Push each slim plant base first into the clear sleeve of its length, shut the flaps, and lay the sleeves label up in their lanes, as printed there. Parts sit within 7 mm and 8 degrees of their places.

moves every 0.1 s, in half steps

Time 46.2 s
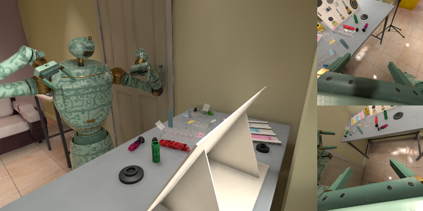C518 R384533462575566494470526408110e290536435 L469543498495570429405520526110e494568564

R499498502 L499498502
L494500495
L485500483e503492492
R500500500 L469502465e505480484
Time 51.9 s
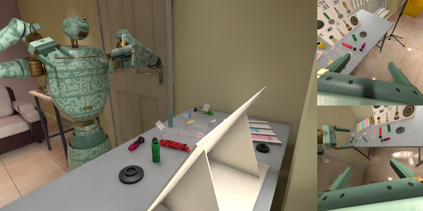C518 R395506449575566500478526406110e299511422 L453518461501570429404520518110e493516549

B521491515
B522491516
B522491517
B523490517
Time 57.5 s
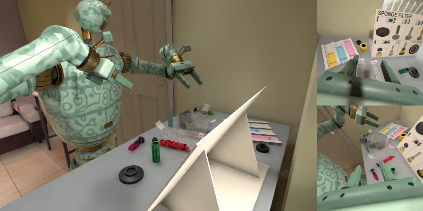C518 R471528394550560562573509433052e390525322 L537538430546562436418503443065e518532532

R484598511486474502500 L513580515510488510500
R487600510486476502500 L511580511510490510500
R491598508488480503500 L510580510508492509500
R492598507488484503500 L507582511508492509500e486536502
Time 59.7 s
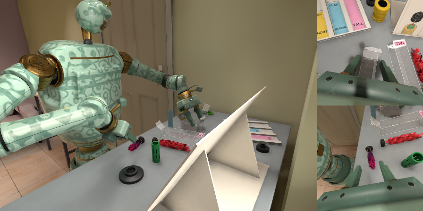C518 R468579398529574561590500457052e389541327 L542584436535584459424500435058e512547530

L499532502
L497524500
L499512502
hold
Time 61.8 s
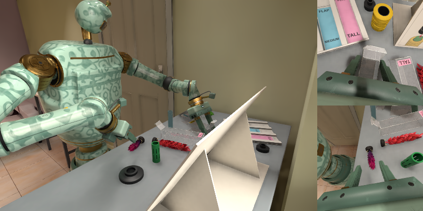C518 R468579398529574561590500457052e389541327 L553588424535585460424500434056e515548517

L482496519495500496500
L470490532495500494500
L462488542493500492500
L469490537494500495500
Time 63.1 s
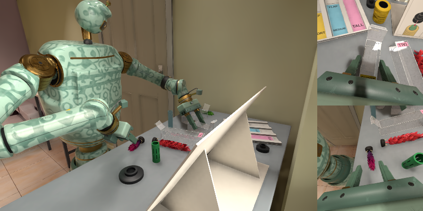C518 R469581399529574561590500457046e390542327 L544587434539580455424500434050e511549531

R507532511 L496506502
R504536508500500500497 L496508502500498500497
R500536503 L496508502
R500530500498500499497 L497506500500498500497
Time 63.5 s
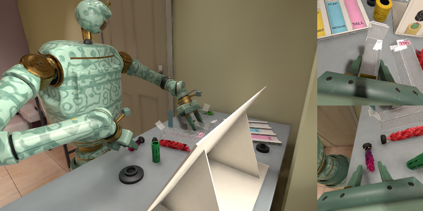C518 R469589400529574561590501457040e391546329 L544589435540580455425500434044e510550531

R500522500 L497504500
R500510500500502500497 L497504500500500500497
L499502502
R497500500500500500497
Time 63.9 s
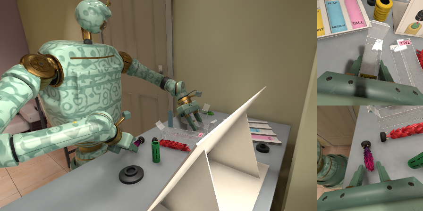C518 R470591400529574561590500456034e391547330 L544589435540580455425500433044e510550531

hold
R500500500500500500497
R500498500
R500498500500500500497
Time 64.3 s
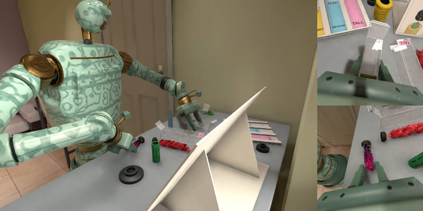C518 R469591400529574561590500456031e391547330 L544589435540580455425500433044e510550531

hold
R500496500 L499500502
R499486502 L499492502
R499470502 L500478500
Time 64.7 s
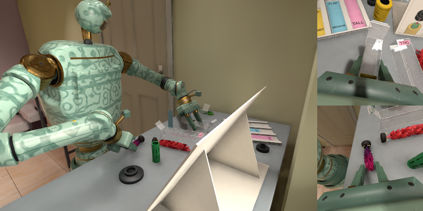C518 R469589400529574561590500456030e391547329 L544588435540580455425500433044e510550531

R501446498500498500500 L498454499
R509426495500494500500 L496438499500502500500e511480499
R531424483499486502500 L481432495500512500500
R552430472497480500500 L465434493498524499500
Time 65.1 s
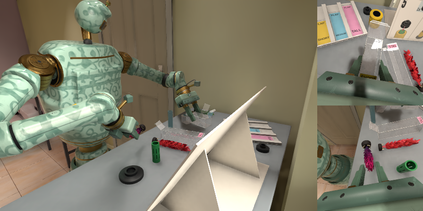C518 R474574397524575562593500463030e396542327 L540575434537580453421500438044e513546531

R565442465497476500500 L453444492497530500500
R573456461499476502500 L443456489499530502500
R579468457500478500500 L439464488500530500500
R583476455501478498500 L435472485500532500500
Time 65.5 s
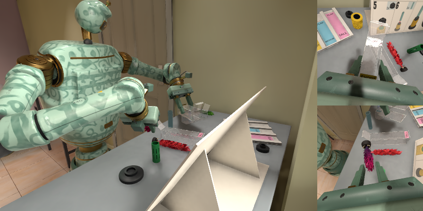C518 R491565388513575565598501480030e414537329 L528566432526579445409500458044e514541533

R583482455501476498500 L434478484499532502500
R580488459501476498500 L435486485499530502500
R570494468501476498500 L440490486500530500500
R554498489501478498500 L446494488500530500500
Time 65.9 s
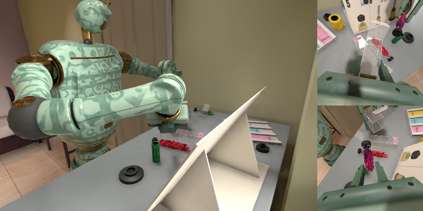C518 R507563381500574567600501499030e433530335 L515563429512579440402500480044e515540531

R531500522501488498500 L455496490502530501500
R510504549 L468498493502526501500
R502504550 L479498494500518500500
R499502537 L488498496500510500500
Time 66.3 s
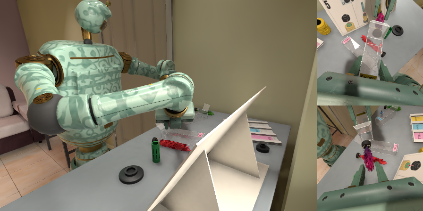C518 R510563389498574567600500502030e439530339 L509563427502580440400500497044e516540530

R500500520
hold
hold
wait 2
R498500509 L499500502500500500495
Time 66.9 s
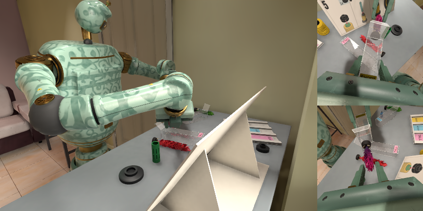C518 R510563391498574567600500502030e440531340 L508562427501580440400500498044e516540529

R496500518500502500500
R497498520
R498498519500502500500 L500498500500500500504
R499500517
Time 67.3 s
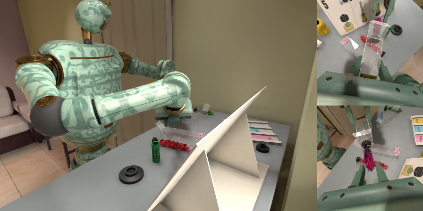C518 R510563395499574567600500501030e440532340 L508563427501580440400500498044e516540530

R499500514
hold
hold
hold
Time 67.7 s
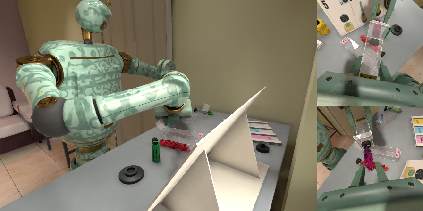C518 R510564396499574567600500501030e440532341 L508562427501580440400500498044e516540530

R500500513
R499500527
R499500547
R499500557
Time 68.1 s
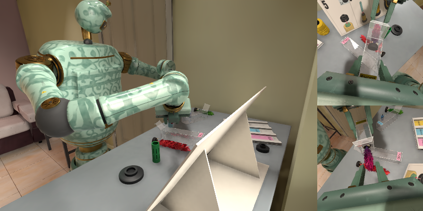C518 R510564402499574567600500501030e442533342 L508562427501580440400500498044e516540530

R499500550
R499500534
R499500517
R498500506500500500511
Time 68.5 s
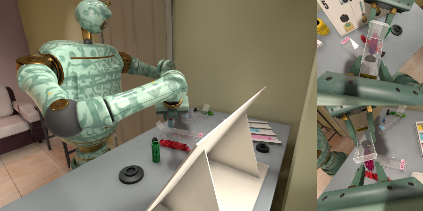C518 R510564410499574567600500501030e444535345 L508562427501580440400500498044e516540529

hold
hold
hold
hold
R499500494
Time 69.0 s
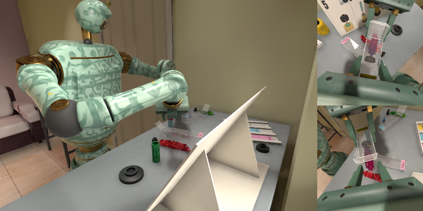C518 R510564410499574567600500501041e444535345 L508563427501580440400500498044e516540530

R499502484503500500500
R498504473507500501500
R499506466508500499500
R499504469506500499500
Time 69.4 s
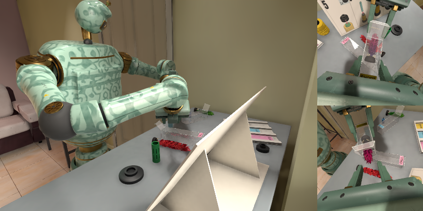C518 R510565404499571571600500501041e441536343 L508563427501580440400500498044e516540530

R500502480503500500500
R499500492503500500500
hold
hold
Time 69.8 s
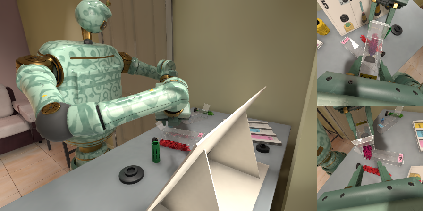C518 R510566402499569572600500501041e440536342 L508563427501580440400500498044e516540530

R500498500500500500460
hold
hold
R499500502
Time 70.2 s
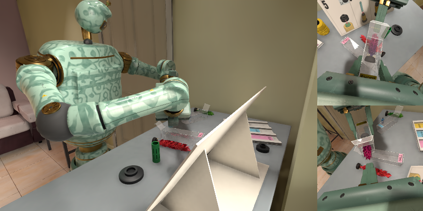C518 R510566402499569572600500501000e440536342 L508563427501580440400500498044e516540530

R498500503
R499498514
R499498527
R500498543
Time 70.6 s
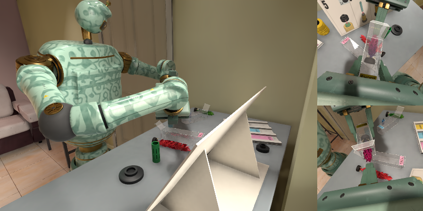C518 R510566406499569572600500501000e441536343 L508563427501580440400500498044e516540529

R499496553
R499496547
R497496536
R499498524
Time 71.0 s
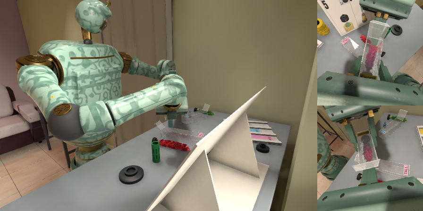C518 R509565415499569572600500501000e444538346 L508562427501580440400500498044e516540530

R499498517
R500498510
hold
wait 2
R497498490
